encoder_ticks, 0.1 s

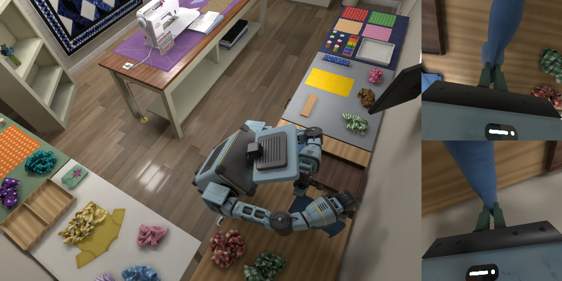R joints 137 4 -86 51 -90 95 -124, 653 -38 288, 25 0 -97, 15 99 4, 10. L joints 139 13 -79 102 97 -101 82, 443 -4 285, 25 0 -97, -15 -99 -4, 9. Torso joints 373. Base. Camera 323 -633 1576, -33 46 -82, 87 49 -8
3607,2090,1071,2632,1022,3133,641,10,3629,2195,1153,3213,3155,900,2976,9,373,0,0,2048

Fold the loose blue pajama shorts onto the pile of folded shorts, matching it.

3624,2101,1076,2635,1020,3136,690,6,3677,2215,1130,3206,3182,918,2901,6,373,0,0,2048
